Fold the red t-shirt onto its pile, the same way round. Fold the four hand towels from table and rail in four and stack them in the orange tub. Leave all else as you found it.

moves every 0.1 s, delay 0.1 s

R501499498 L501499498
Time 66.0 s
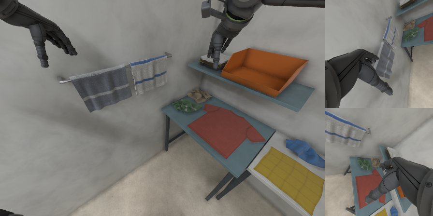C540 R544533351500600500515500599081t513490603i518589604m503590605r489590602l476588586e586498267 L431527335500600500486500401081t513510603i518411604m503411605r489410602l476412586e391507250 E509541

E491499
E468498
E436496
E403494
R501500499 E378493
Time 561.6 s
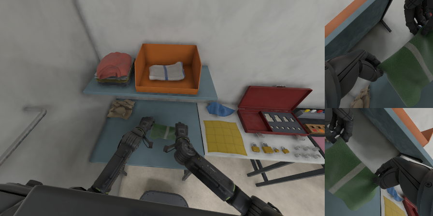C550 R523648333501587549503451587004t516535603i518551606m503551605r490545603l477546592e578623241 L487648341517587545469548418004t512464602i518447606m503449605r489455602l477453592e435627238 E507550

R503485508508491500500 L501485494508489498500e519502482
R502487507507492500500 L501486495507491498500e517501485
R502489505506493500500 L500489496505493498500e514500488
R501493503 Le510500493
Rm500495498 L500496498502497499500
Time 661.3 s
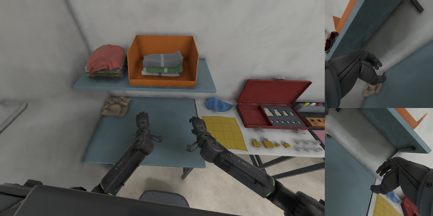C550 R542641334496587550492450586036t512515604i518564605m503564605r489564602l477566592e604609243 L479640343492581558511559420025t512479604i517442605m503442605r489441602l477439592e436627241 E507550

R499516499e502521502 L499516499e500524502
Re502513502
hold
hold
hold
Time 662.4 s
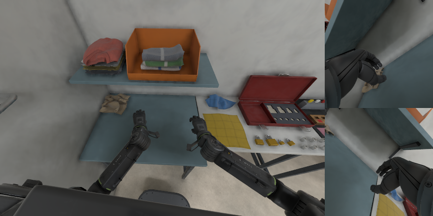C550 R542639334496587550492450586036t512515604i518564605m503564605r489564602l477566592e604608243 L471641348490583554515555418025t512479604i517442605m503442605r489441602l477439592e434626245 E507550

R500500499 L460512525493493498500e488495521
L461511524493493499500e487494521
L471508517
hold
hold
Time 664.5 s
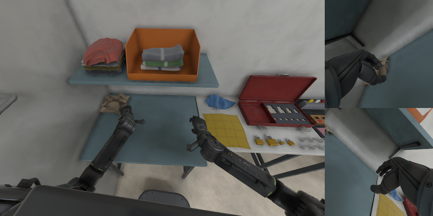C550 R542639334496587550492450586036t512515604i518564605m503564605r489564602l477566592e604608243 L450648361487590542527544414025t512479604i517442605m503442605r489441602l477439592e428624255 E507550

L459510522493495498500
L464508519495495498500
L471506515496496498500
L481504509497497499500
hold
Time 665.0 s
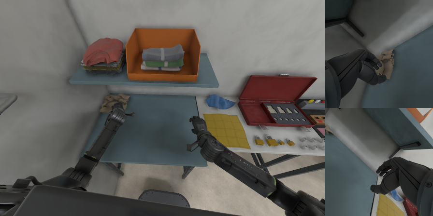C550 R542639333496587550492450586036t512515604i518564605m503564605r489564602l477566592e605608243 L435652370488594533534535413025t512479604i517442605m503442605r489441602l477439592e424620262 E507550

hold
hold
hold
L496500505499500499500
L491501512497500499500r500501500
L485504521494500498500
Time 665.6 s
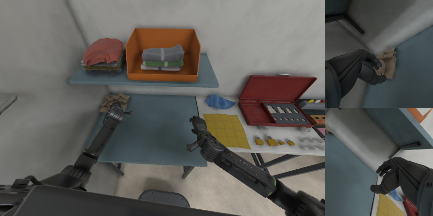C550 R542639334496587550492450586036t512515604i518564605m503564605r489564602l477566592e605608243 L433653371488594531535533413025t512479604i517442605m503442605r489441602l477439592e424620264 E507550

L481509526492500497500i500501500m500501500l500501500
L481513527491500496500t501499500
L482517525490500496500
L485521521490500496500
L488525517491500497500
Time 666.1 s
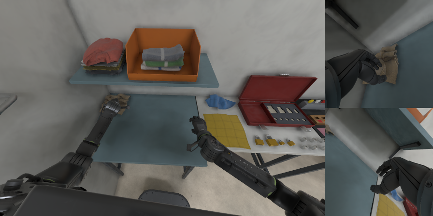C550 R542639333496587550492450586036t512515604i518564605m503564605r489564602l477566592e605608243 L426657380492597521536522410024t513479604i517442605m503442605r489442602l477440592e424615276 E507550

L492525511492500497500
L495522507494500498500
L497515503
hold
hold
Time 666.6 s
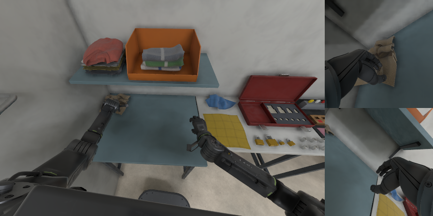C550 R542639333496587550492450586036t512515604i518564605m503564605r489564602l477566592e605608243 L423667385496599510537511408024t513479604i517443605m503443605r489442602l477440592e427610285 E507550

L500500499
hold
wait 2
L500501499
L500504499
L500506500500500499500
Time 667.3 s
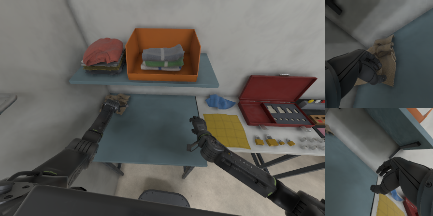C550 R542639333496587550492450586036t512515604i518564605m503564605r489564602l477566592e605608243 L423668385496599510537511408024t513479604i517443605m503443605r489442602l477440592e427610286 E507550

L500506500
L500506500
L500506500
L500507499
L501507499m500499500
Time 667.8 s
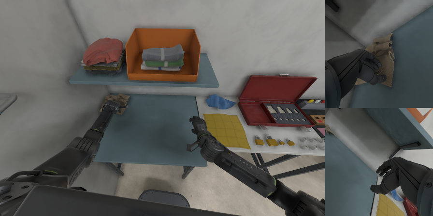C550 R542639333496587550492450586036t512515604i518564605m503564605r489564602l477566592e605608243 L423671386496599510537511408023t513479604i518443605m503443605r489442602l477440592e429609287 E507550

L500499499
hold
hold
hold
Li500500501m500498501
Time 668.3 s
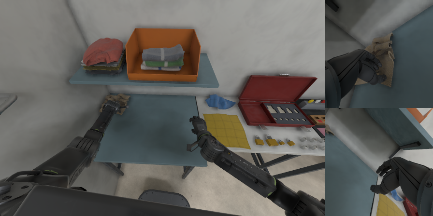C550 R542639333496587550492450586036t512515604i518564605m503564605r489564602l477566592e605608243 L423670386496599510537511408023t513479604i518443605m503443605r489442602l477440592e429609287 E507550

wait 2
L504500496
L509501492
L518501487
L526502481i500500499
L532503477
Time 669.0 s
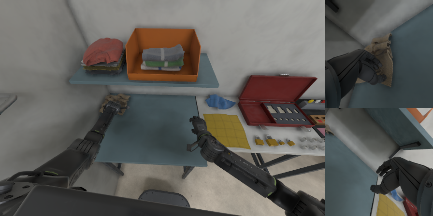C550 R542639333496587550492450586036t512515604i518564605m503564605r489564602l477566592e605608243 L426671384496599510537511408024t513478604i518442606m503441605r489442602l477440592e429612283 E507550

L535503475t500501500
L536503474499501500500m501502500
L537504475
L537504475499502500500t499502501
L538504476t500497500i500502500r500505500l500505500
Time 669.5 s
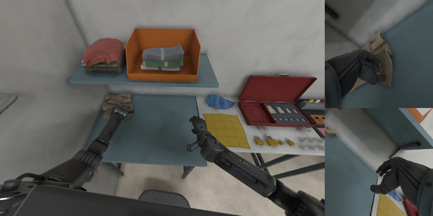C550 R542639334496587550492450586036t512515604i518564605m503564605r489564602l477566592e605608243 L439671375496599510536511407024t513478604i518442605m504440605r489442602l477440592e433618275 E507550

L538504476499502499500t501491498i500505499m500503499
L538505476498502499500t502487496i500507498m500505498
L538504476498503499500t501493498i500505499m500504499r500503500l500502500
L539504476t500500501i500501500
L539503476499503499500t499505502i500498501m500501501l500502500
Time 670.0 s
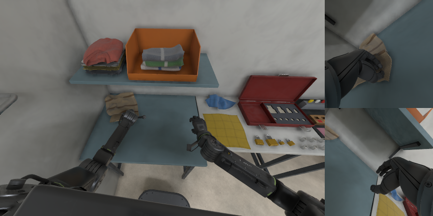C550 R542639334496587550492450586036t512515604i518564605m503564605r489564602l477566592e605608243 L454671366496599509534510406009t514467601i518448604m504443603r489447602l476445592e438622268 E507550

L539504477499503499500t499505502r500501500
L539504477t500504501m500502501r500502500l501502500
L539504477498503500500t500504501m500502501
L540504477t500504501
L540504478498503499500t500504501i500498501m500501501
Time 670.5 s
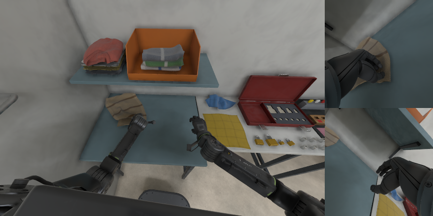C550 R542639334496587550492450586036t512515604i518564605m503564605r489564602l477566592e604608243 L469671358497600509530510405014t513471603i518447604m503443604r489449603l477448592e445625263 E507550

L540504478
L540504478498503499500t500504501
L540504479
L541504479498503499500
L541504480
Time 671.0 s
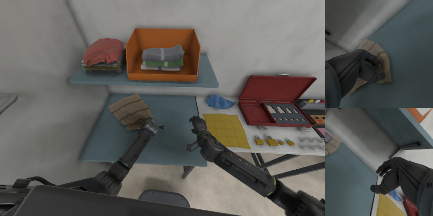C550 R542639334496587550492450586036t512515604i518564605m503564605r489564602l477566592e604608243 L485671350497600508527508404016t513473604i518446605m503443604r489449603l477448592e453626259 E507550

L541503480499503499500
L537503482
L532503484499503500500
L522503489
L513503493
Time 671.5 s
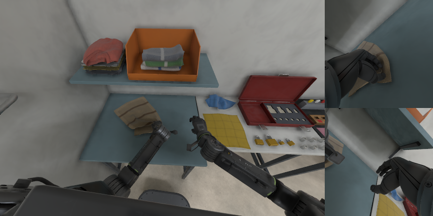C550 R542639334496587550492450586036t512515604i518564605m503564605r489564602l477566592e604608243 L499671343498600507524508403017t513474604i518446605m503443604r489449603l477448592e460626257 E507550

hold
L502503498499500499500
hold
hold
L500500498e497500502
L500496498t499503501i500498500m501500501r500498500l500498500e493500504
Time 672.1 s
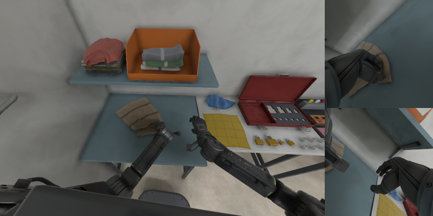C550 R542639334496587550492450586036t512515604i518564605m503564605r489564602l477566592e604608243 L501671342498600507524507403017t513474604i518446605m503443604r489450602l477448592e461626257 E507550

L499489498t499505501i500496500m501498501r500493500l499493500e489500507
L499483497500501500500m500499500r500492500l500493500e485500509
L496477496502504500500t500507500i500493500m500495500r500491500l500491500e481500505
L493474495504508500500t500502500i500499500m500499500r500497500l500497500e477501500
L486473495506510500500t500507500i500494500m500494500r500493500l500493500
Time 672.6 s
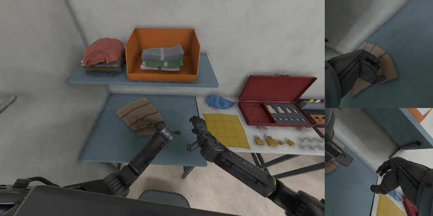C550 R542639334496587550492450586036t512515604i518564605m503564605r489564602l477566592e604608243 L501666341498600507523507403026t512479605i518441605m503441605r489442603l477440592e456626258 E507550

L481473494507512500500t500502500i500499500m500499500r500498500l500498500
L480475494506510500500t500507500i500494500m500494500r500493500l500493500
L482480494505508500500
L488487496503505500500
hold
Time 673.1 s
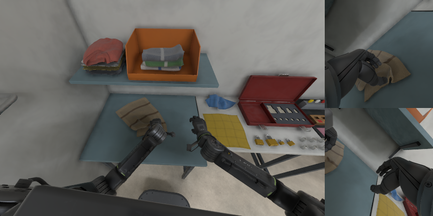C550 R542639334496587550492450586036t512515604i518564605m503564605r489564602l477566592e604608243 L495656339500599516508516402041t512487605i518434605m503434605r489434603l477432592e444627255 E507550

hold
hold
L499499499
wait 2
B500496506
B499489516
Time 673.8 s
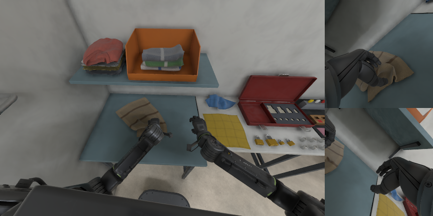C550 R542639334496587550492450586036t512515604i518564605m503564605r489564602l477566592e605608243 L494655339500599517507516402042t512488605i518434605m503433605r489433603l477431592e443627254 E507550

B498480528
B498473539
B498466549
B498460557
B497455564
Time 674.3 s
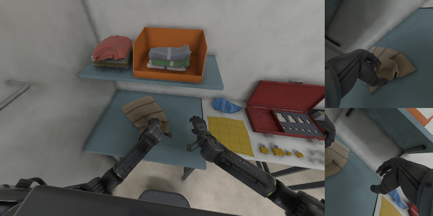C550 R542639334496587550492450586036t512515604i518564605m503564605r489564602l477566592e607608245 L494655339500599517507516402042t512488605i518434605m503433605r489433603l477431592e445627253 E507550

B498452570
B498449574
B498447577
B498446578
B498447576
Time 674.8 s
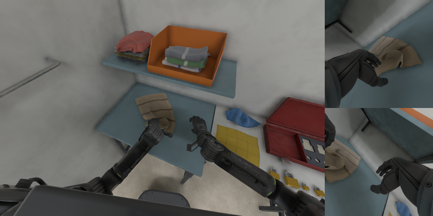C550 R542639334496587550492450586036t512515604i518564605m503564605r489564602l477566592e605608243 L494655339500599517507516402042t512488605i518434605m503433605r489433603l477431592e443627255 E507550

B498449573
B498453568
B498457562
B498463554
B498469546
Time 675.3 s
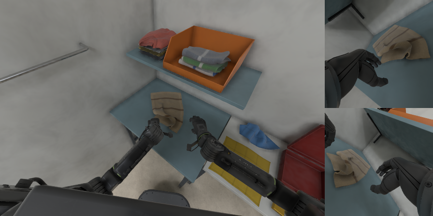C550 R542640334496587550492450586036t512515604i518564605m503564605r489564602l477566592e604608243 L493655339500599517507517402042t512488605i518434605m503433605r489433603l477431592e442627255 E507550

B498476536
B499483524
B499491512
hold
hold
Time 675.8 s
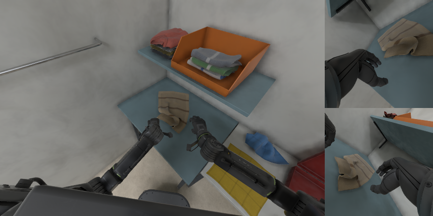C550 R542640334496587550492450586036t512515604i518564605m503564605r489564602l477566592e603608243 L493655339500599517507517402042t512488605i518434605m503433605r489433603l477431592e442627255 E507550

hold
hold
hold
L501500505500503500500t500499500i500501500m500501500r500501500l500501500
L501500512500506500500t500497500i500503500m500503500r500503500
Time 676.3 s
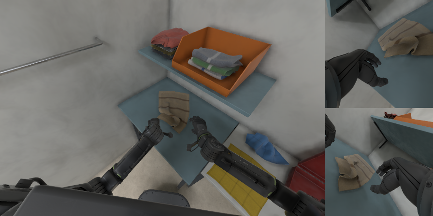C550 R542640334496587550492450586036t512515604i518564605m503564605r489564602l477566592e604608243 L494655339500599516507516402042t512488605i518434605m503433605r489433603l477431592e443627255 E507550

L502500521499511500500t501494499i500502500m500501500l500503500
L503501528499515501500t501489499i500504500m500502500r500504500l500504500
L505501532499518501500t500499500i500501500
L505501534499519500500t500496500i500503500m500503500r500504500l500504500
L505501533499519500500t499501500l500501500
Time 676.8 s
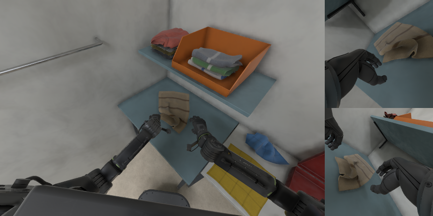C550 R542640334496587550492450586036t512515604i518564605m503564605r489564602l477566592e604608243 L495656349501599515489515402032t513481604i518437605m503436605r489437603l477436592e440624265 E507550

L505502533499518500500t500498500i500504500m500505500r500503500l500504500
L505505532498516501500t500497500i500502500m500501500
L505509532496515501500t501491498i500504499m500502499r500503500l500504500
L506515531495513501500t500501500i500501500m500501500
L506518530495512502500t500497500i500503500m500502500
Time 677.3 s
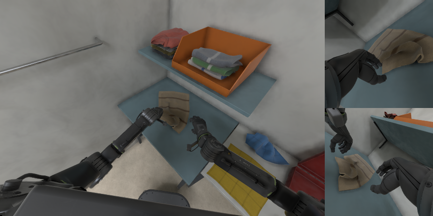C550 R542639333496587550492450586036t512515604i518564605m503564605r489564602l477566592e604608243 L498658362503599511466511406023t513476604i518442605m503440605r489441603l476440592e440617279 E507550

L505518525495510502500t499503501i500500501
L503515519496508501500t500499500i500501500
L502509511t500492498i500504499m500503499
Lt500501500i500501500m500502500
L500501501500501500500
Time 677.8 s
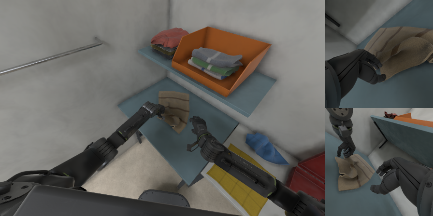C550 R542640333496587550492450586036t512515604i518564605m503564605r489564602l477566592e604608242 L500665370502600504455505411018t513474603i517445605m504442605r489443603l476441592e444612287 E507550

hold
hold
hold
L499500500
L499503500
L499505500
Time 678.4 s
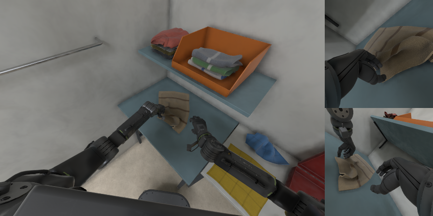C550 R542639333496587550492450586036t512515604i518564605m503564605r489564602l477566592e604608243 L500665371502600505455505411022t513478604i518444605m504443605r489443603l476441592e445612288 E507550

L500507499
L500507499
L500507500
L499507500
L499507500
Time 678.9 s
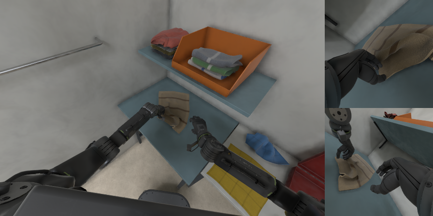C550 R542639333496587550492450586036t512515604i518564605m503564605r489564602l477566592e604608243 L500668371502600504455505411022t513478604i518444605m504443605r489443603l476441592e445612288 E507550

L499507500
L500507500499500501500
L499507499
L499506499
L499507500
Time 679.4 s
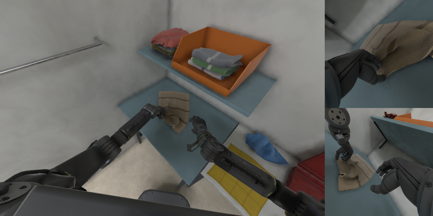C550 R542639333496587550492450586036t512515604i518564605m503564605r489564602l477566592e604608243 L500671371501600504455504411022t513478604i518444605m504443605r489443603l476441592e447612288 E507550

L499507500
L499499499
Li500499500
hold
Li500499500
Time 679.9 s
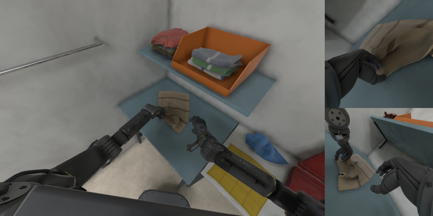C550 R542640334496587550492450586036t512515604i518564605m503564605r489564602l477566592e604608243 L500671371501600503455504411022t513478604i518444605m504443605r489443603l476441592e447612289 E507550

Lt500500501
Lm500500501
hold
L500500496500498500500
L500500491500496500500
L501501484500493500500
L501501478500490500500t500502500
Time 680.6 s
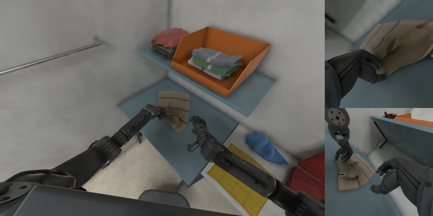C550 R542640333496587550492450586036t512515604i518564605m503564605r489564602l477566592e604608243 L500671370501600504457504410022t513477605i518443605m504443606r489443603l476441592e447613286 E507550

L502501475500488499500
L502501473500486499500i500501500m499500499
L502501472500486500500t500502500
L502502472500486500500
L502502472500486500500
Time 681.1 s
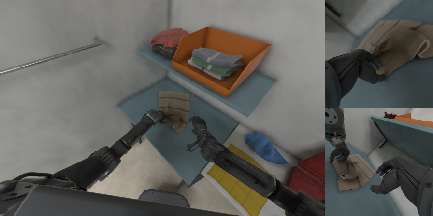C550 R542639333496587550492450586036t512515604i518564605m503564605r489564602l477566592e604608243 L501671362501600504471504405022t513477605i517443605m503443605r489443603l476441592e447618279 E507550

L502502472500486500500t500502500
L502502472500486500500m501500500
L502502473500486500500t500503500
L502502476500488500500
L501502480499490500500
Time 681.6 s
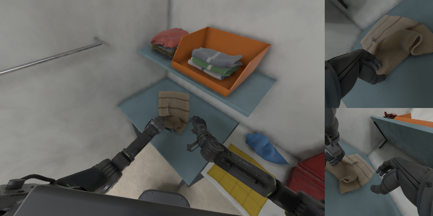C550 R542640334496587550492450586036t512515604i518564605m503564605r489564602l477566592e604608243 L502672351501600504489504401022t512477604i517443605m503443605r489443603l476441592e450623269 E507550

L500502486i501501500m500500501
Lm500499501r500501500l500501500
Lt501493499i500504499m500501500r500506500l500506500
L499502498500499500500t501486497i499508498m500503499
Lt502484496i499509498m500504499
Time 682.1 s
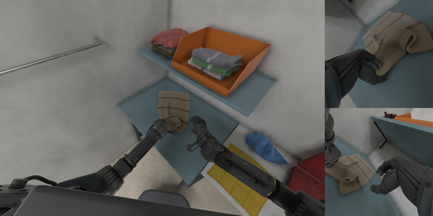C550 R542640334496587550492450586036t512515604i518564605m503564605r489564602l477566592e604608243 L502672346501600504498504400021t513477604i518444605m504443605r489446603l476444592e451625264 E507550

Lt501490497
Lt500498499i500504499r500502500l501502500
Lt499503502i500502500
L500501498t499506502i500501500m500499501r500502500l500502500
Lt499505502
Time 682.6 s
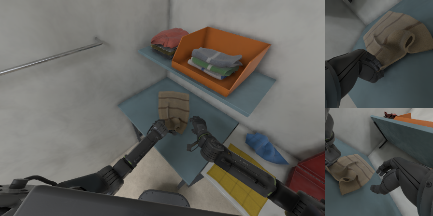C550 R542639334496587550492450586036t512515604i518564605m503564605r489564602l477566592e604608243 L502672347501600504498504400009t513468602i517448605m504447604r489450603l477448592e451625264 E507550

Lm500500501r500502500l500502500
Lt500502501i500501500
hold
R500499500 L499500499t500501500
R501499503499502500500 L499494499t500501500e494498506
R502499506498504500500t500499500r500501500 L499487499501501500500e488497509
R503498511497507500500 L499476500503502500500t500502500i500499500m500499500r500497500l500497500e486497508
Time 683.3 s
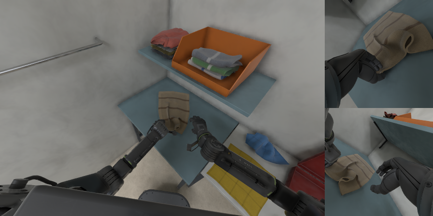C550 R542639334496587550492450586036t512515604i518564605m503564605r489564602l477566592e604608243 L502671346500600504498504400015t513474604i517447605m504447605r489452603l477450592e451625264 E507550

R503498514496507500500l500501500 L499469502505503500500t500503500i500497500m500497500r500493500l500494500e487498506
R503498515496507500500 L497466509507504500500t500506500i500493500m500494500r500489500l500492500
R503498516497505500500 L496466516509504500500t500504500i500496500m500497500r500493500l500493500
R503499516497505500500 L494468524510505500500t500505500i500495500m500496500r500493500l500492500e487492517
R502499518498504500500t501499500i500501500m500501500r500501500 L494469528509505499500e483488525
